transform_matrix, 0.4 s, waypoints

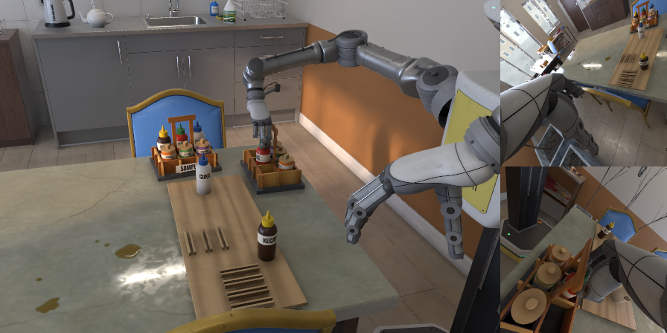R 528 -522 136, -1 1 -100, -9 100 1, 24, tips 15 30 134, 26 70 136, 6 69 135, -11 47 60. L 453 399 428, 0 0 -100, -91 42 0, 104, tips 9 10 133, 25 -112 135, 7 -113 135, -11 -113 131. Base. Camera 694 829 763, -8 -88 -47, -100 8 1
right matrix: -0.996 -0.085 -0.010 0.528 -0.085 0.996 0.007 -0.522 0.009 0.008 -1.000 0.136; gripper: 0.024; thumb: 0.015 0.030 0.134; index: 0.026 0.070 0.136; middle: 0.006 0.069 0.135; ring: -0.011 0.047 0.060
left matrix: -0.420 -0.908 -0.001 0.453 -0.908 0.420 -0.002 0.399 0.002 0.000 -1.000 0.428; gripper: 0.104; thumb: 0.009 0.010 0.133; index: 0.025 -0.112 0.135; middle: 0.007 -0.113 0.135; ring: -0.011 -0.113 0.131
base: 0.000 0.000 0.000

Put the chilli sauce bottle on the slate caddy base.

right matrix: -0.996 -0.085 -0.010 0.528 -0.085 0.996 0.007 -0.521 0.009 0.008 -1.000 0.151; gripper: 0.029; thumb: 0.015 0.027 0.134; index: 0.026 0.074 0.136; middle: 0.006 0.073 0.135
